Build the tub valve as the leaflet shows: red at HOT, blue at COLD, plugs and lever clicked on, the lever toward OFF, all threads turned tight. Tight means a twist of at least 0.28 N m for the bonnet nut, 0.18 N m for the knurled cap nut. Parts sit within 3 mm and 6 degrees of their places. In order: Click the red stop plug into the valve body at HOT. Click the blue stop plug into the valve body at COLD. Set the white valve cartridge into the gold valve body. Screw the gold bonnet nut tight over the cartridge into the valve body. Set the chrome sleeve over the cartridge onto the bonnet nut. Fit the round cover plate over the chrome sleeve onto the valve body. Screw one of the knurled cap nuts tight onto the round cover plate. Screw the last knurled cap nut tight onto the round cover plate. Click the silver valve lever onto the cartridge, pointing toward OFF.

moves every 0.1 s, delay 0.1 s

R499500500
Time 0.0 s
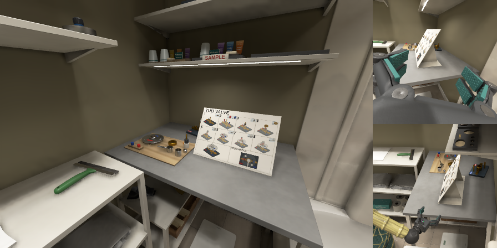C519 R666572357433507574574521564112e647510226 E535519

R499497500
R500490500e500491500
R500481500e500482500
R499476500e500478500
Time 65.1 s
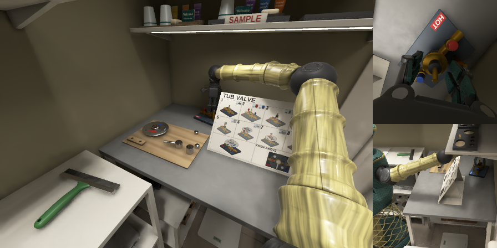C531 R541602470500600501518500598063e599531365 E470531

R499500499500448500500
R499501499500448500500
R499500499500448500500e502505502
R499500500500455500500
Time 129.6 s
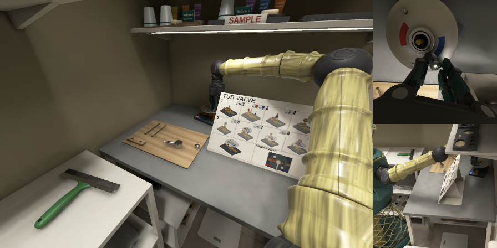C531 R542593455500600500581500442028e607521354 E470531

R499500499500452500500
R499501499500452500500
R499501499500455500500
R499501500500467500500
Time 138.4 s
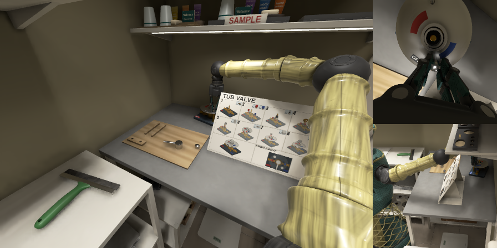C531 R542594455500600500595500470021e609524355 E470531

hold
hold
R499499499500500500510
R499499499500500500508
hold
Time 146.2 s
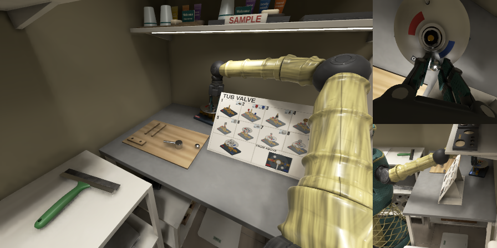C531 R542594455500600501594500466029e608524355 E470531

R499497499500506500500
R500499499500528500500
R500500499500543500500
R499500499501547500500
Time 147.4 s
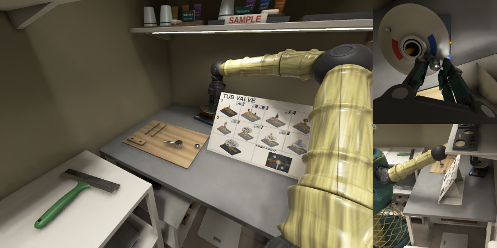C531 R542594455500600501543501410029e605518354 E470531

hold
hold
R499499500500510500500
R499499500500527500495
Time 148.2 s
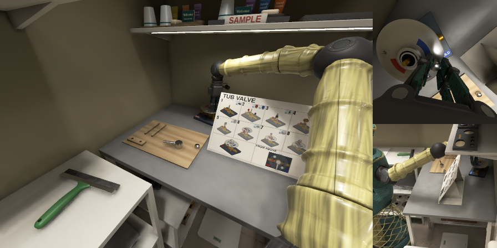C531 R542594455500600501492501400021e601513353 E470531

R499499499500513500500
R499499499500505500500
hold
hold
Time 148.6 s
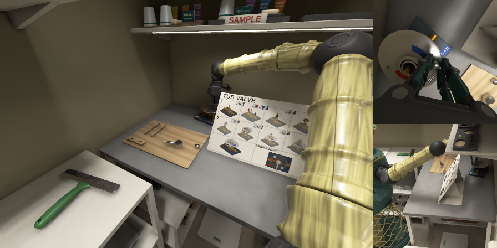C531 R542594455500600501468501405021e599511352 E470531

R499499499500500500510
R499499499500500500507
hold
hold
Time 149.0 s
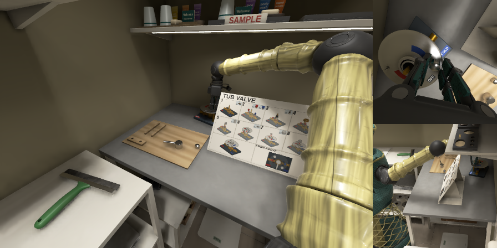C531 R542594455500600501468501405028e599511352 E470531

R500499500500498500500
R500497500500496500500
R500496499500484500500
R499497499500464499500
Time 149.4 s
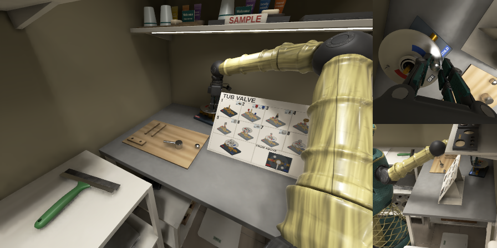C531 R542594455500600501471501404028e600511352 E470531

R500500499500452499500
R500501500500448500500
R500499500500448500500
R500499499500448500500
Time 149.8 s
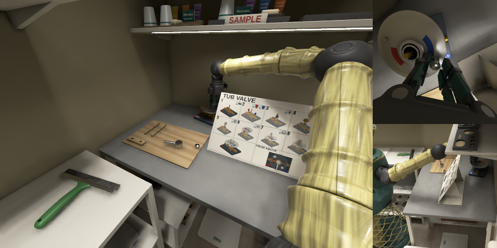C531 R542593455500600501535501406028e604517353 E470531

R499499499500448500500
R499499500500448500500
R500500500500448500500
R499500499500448499500
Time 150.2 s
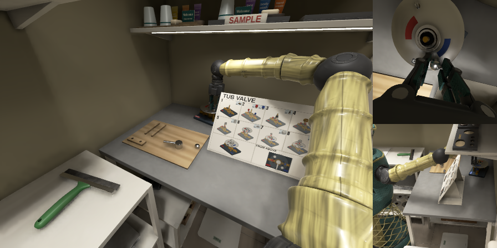C531 R542593455500600501592500460028e608524355 E470531

R499499499500447499500
R499499499500447500500
R500500499499448500500
R500499500499448500500
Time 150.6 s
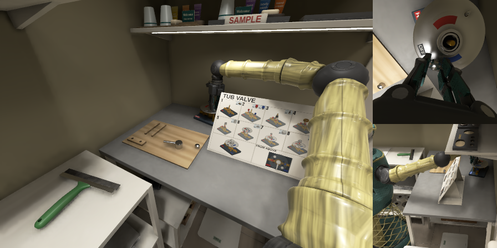C531 R542593455500600501592499538028e611529356 E470531

R499499500500448500500
R500499499500449500500
R500499499500450500500
R499500500500450500500
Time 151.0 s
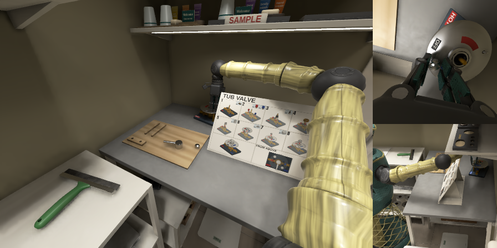C531 R542593455500600501537500593028e613533357 E470531

R499500499500450499500
R499499499500450499500
R499499499500451500500
R500499500500451500500
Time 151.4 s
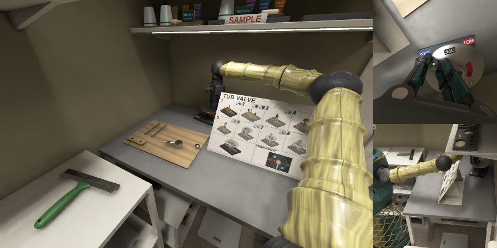C531 R542593455501600501462500593028e613536358 E470531

R500500500500450500500
R499500499500450500500
R499501499500450500500
R499500499500450500500
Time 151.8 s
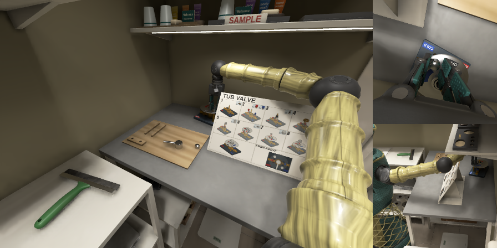C531 R542593455500600501409500542028e615539359 E470531

R499500499500452499500
R499501500500464499500
R499501500500479500500
R499500499500491500500
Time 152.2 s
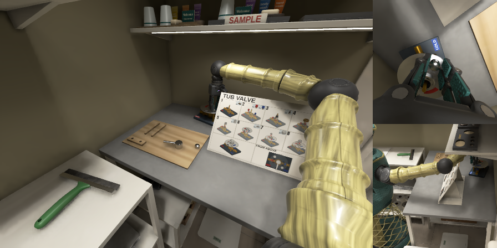C531 R542594455500600501403501475028e615541359 E470531

R500499499500497500500
hold
R499499499500501500489
hold
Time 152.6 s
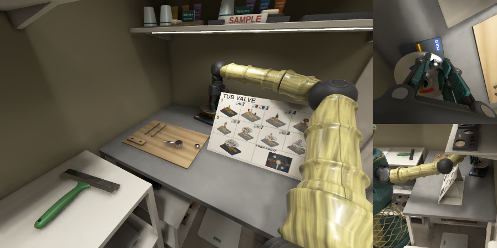C531 R542594455500600501406500467028e615542359 E470531

R499499499500500500500
R499499499
R499499499500502500500
R499499499500519500500
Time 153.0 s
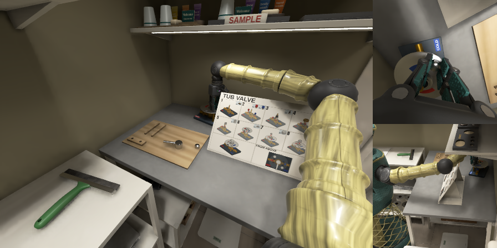C531 R542594455500600501406500467021e615542359 E470531

R499499499500539500500
R499499499500549500500
R499499499500550500500
R499499499500551500500
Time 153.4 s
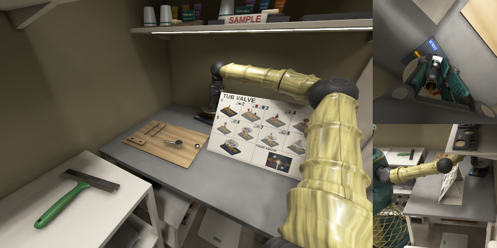C531 R542594455500600501401500516021e615540359 E470531

R499499499501551500500
R499499499501551500500
R499499499500550501500
R499499499500550501500
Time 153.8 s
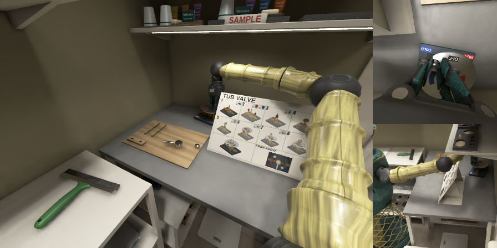C531 R542594455501600501441500580021e614537358 E470531

R499499499500551500500
R499499499500551500500
R499499499500550500500
R499499499501550500500
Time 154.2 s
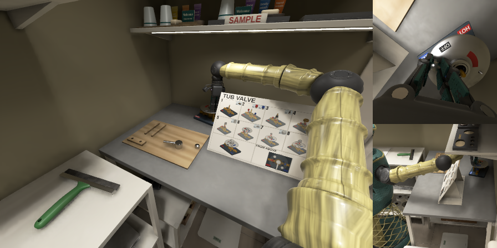C531 R542594455500600500514500599021e613535358 E470531

R499499499501551500500
R499499499500550500500
R499499500500550500500
R499499500500551500500
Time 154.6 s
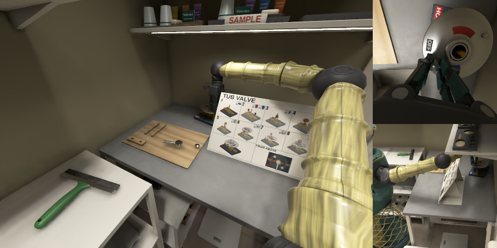C531 R542594455500600501579499562021e612531357 E470531

R499499500500551500500
R499499499500551500500
R499499499501551500500e493485496
R499499499501552500500
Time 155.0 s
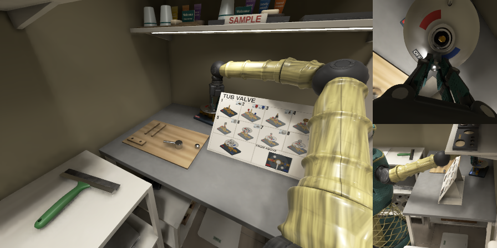C531 R542594455500600500599500489021e610527356 E470531

R499500499500553500500
R499500499500553500500
R499500499500553500500
R499500499500553500500
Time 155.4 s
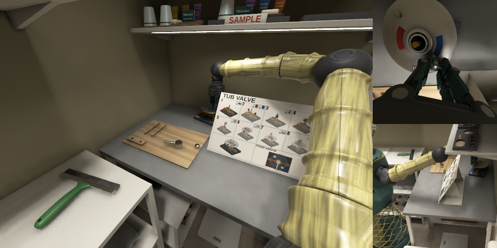C531 R542594455500600501561501421021e606520354 E470531

R499500499500553500500
R499500499500550500500
R499500499500537500500
R499499499500521500500
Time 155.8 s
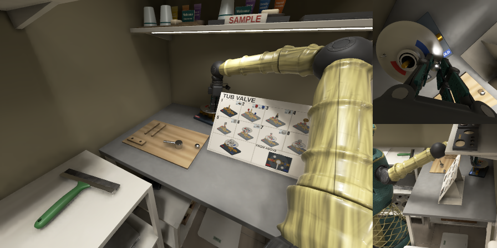C531 R542594455500600501486501401021e601513353 E470531

R499499499500509500500
hold
hold
R499499499500499500510
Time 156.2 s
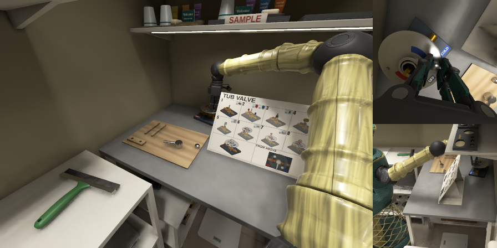C531 R542594455500600501466501406021e600511352 E470531

R499499499500499500507
hold
hold
hold
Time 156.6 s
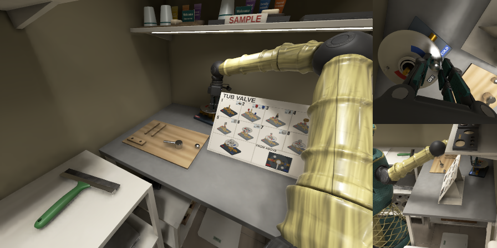C531 R542594455500600501467501406028e600511352 E470531

R499498500500497500500
R499496500500491500500
R500496499500475500500
R500498499500459499500
